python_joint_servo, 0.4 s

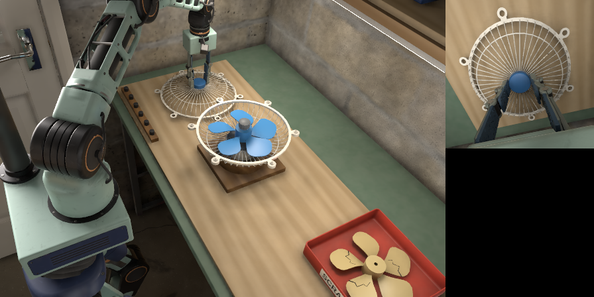R joints -48 60 -13 58 13 63 125, 517 438 88, 0 0 -100, -100 0 0, 45. Torso joints 393. Base. Camera 6 -619 913, 36 61 -70, 88 -47 5
arm.servo_j([-0.837, 1.052, -0.224, 1.009, 0.223, 1.101, 2.189])
arm.gripper.move(0.045)
torso.move(0.393)
base.move(0.000, 0.000, 0.000)

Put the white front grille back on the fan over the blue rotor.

arm.servo_j([-0.839, 0.954, -0.238, 0.952, 0.208, 1.256, 2.200])
arm.gripper.move(0.036)
